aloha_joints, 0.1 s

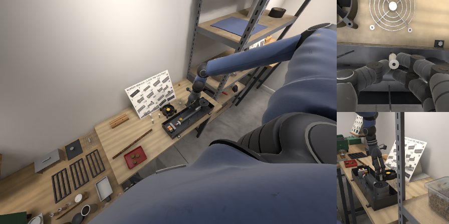R joints 95 67 -125 117 -57 -19 -148, 602 -462 960, 14 -3 -99, 23 -97 6, 4, tips 0 -14 177, 15 14 178, -15 10 176. Torso joints 919. Base. Head -24 55. Camera 122 -39 1724, 52 -23 -82, -41 -91 0
[1.656, 1.173, -2.185, 2.047, -0.995, -0.335, -2.587, 0.03, 0.000, -0.014, 0.177, 0.015, 0.014, 0.178, -0.015, 0.010, 0.176, 0.919, 0.000, 0.000, 0.000, -0.417, 0.957]

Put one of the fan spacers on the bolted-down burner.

[1.582, 1.165, -2.149, 2.016, -0.966, -0.356, -2.612, 0.00, 0.000, -0.009, 0.175, 0.015, 0.006, 0.175, -0.015, 0.010, 0.176, 0.920, 0.000, 0.000, 0.000, -0.418, 0.956]
